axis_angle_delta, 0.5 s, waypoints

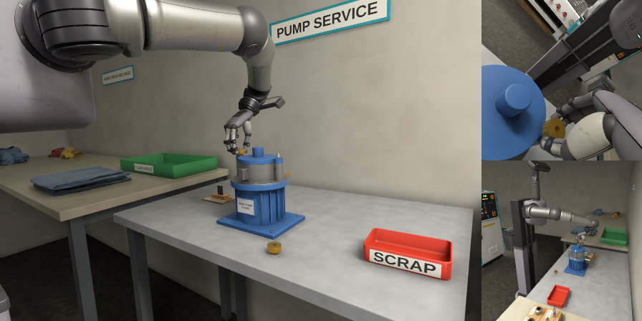R 488 -80 199, 0 0 -100, -98 19 0, 21, tips 14 22 104, 20 56 106, 5 56 106, -8 35 48. Base. Camera -114 -596 292, 75 64 -15, 64 -76 -5

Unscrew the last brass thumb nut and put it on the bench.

position: 0.0 -0.1 0.1; rotation: -0.01 0.00 1.00 76.7; gripper: 0.7; thumb: 0.1 3.0 -1.2; index: -0.3 -1.7 -0.6; middle: -0.1 -1.6 -0.7; ring: 0.0 0.1 -0.1
base: 0.0 0.0 0.0
